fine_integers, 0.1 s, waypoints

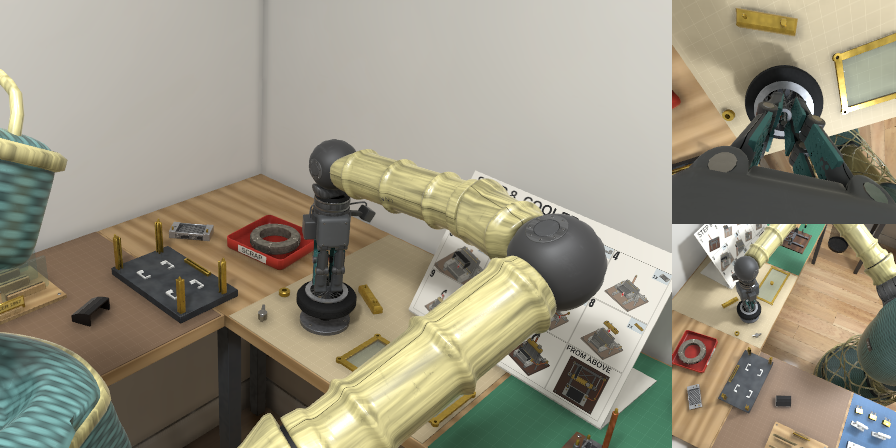R 732 -213 93, 0 0 -100, -92 -39 0, 14. Camera -397 -453 820, 87 18 -47, 23 -97 6
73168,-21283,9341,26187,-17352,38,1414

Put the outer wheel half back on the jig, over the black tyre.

73183,-21335,8877,26217,-17346,75,0
